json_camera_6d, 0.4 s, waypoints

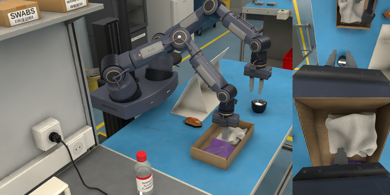R 365 179 1425, 8 88 47, 85 19 -50, 0. L 513 -35 1438, 8 88 47, -78 -24 58, 29. Base. Camera 880, -8 -88 -47
{"right": {"position": [0.365, 0.179, 1.425], "rotation": [0.526, -0.437, 0.729, 0.847, 0.188, -0.498], "gripper": 0.000}, "left": {"position": [0.513, -0.035, 1.438], "rotation": [-0.619, 0.417, -0.665, -0.781, -0.238, 0.577], "gripper": 0.029}, "base": [0.000, 0.000, 0.000]}

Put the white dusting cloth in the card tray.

{"right": {"position": [0.365, 0.182, 1.426], "rotation": [0.526, -0.437, 0.729, 0.847, 0.188, -0.498], "gripper": 0.000}, "left": {"position": [0.513, -0.035, 1.438], "rotation": [-0.619, 0.418, -0.665, -0.781, -0.238, 0.577], "gripper": 0.029}, "base": [0.000, 0.000, 0.000]}
